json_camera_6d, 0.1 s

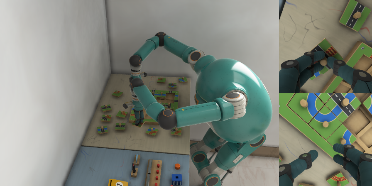R -20 6 1994, 2 84 54, 62 41 -67, 27, tips 0 -22 146, 12 22 147, -12 22 147. L -8 151 1767, 2 83 55, -32 -52 79, 3, tips 0 11 145, 12 -10 146, -12 -10 146. Base. Camera 1199, -2 -83 -56
{"right": {"position": [-0.020, 0.006, 1.994], "rotation": [0.785, -0.350, 0.511, 0.619, 0.413, -0.668], "gripper": 0.027, "thumb": [0.000, -0.022, 0.146], "index": [0.012, 0.022, 0.147], "middle": [-0.012, 0.022, 0.147]}, "left": {"position": [-0.008, 0.151, 1.767], "rotation": [-0.946, 0.195, -0.259, -0.323, -0.519, 0.791], "gripper": 0.003, "thumb": [0.000, 0.011, 0.145], "index": [0.012, -0.010, 0.146], "middle": [-0.012, -0.010, 0.146]}, "base": [0.000, 0.000, 0.000]}

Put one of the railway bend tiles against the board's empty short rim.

{"right": {"position": [-0.063, -0.013, 2.024], "rotation": [0.785, -0.360, 0.504, 0.619, 0.420, -0.664], "gripper": 0.028, "thumb": [0.000, -0.023, 0.146], "index": [0.012, 0.022, 0.147], "middle": [-0.012, 0.023, 0.147]}, "left": {"position": [0.038, 0.125, 1.801], "rotation": [-0.917, 0.239, -0.319, -0.398, -0.503, 0.767], "gripper": 0.001, "thumb": [0.000, 0.009, 0.145], "index": [0.012, -0.008, 0.146], "middle": [-0.012, -0.009, 0.146]}, "base": [0.000, 0.000, 0.000]}
